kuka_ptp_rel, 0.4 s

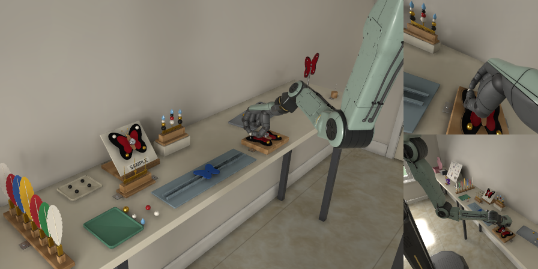R joints 39 9 82 35 -59 -37, 585 -231 39, 17 18 -97, 98 -14 14, 0, tips 23 43 128, 24 67 131, 8 53 81, -13 49 73. Torso joints 753. Base. Camera -185 848 694, 62 -65 -45, -71 -70 3

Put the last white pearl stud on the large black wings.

PTP_REL {A1 0.26, A2 0.13, A3 -1.34, A4 0.87, A5 1.40, A6 -1.56}
